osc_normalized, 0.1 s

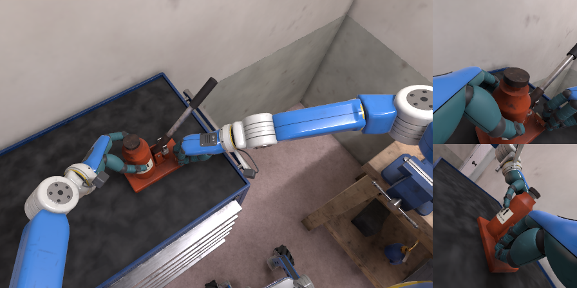R 588 180 47, 18 38 -91, 38 82 42, 0, tips 15 40 124, 22 51 125, 4 47 124. L 625 281 104, -6 -74 -67, -100 8 0, 54, tips 16 -8 124, 22 -76 125, 5 -78 125. Camera 292 263 748, 39 -23 -89, -43 -90 5

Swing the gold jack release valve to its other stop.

[-0.008, 0.020, 0.000, 0.019, 0.000, -0.034, 1.00, 0.000, 0.000, 0.000, 0.000, 0.000, 0.000, 0.000, 0.000, 0.000, 0.000, -0.002, 0.000, 0.000, 0.000, 0.000, 0.18, 0.000, 0.000, 0.000, 0.000, 0.000, 0.000, 0.000, 0.000, 0.000]
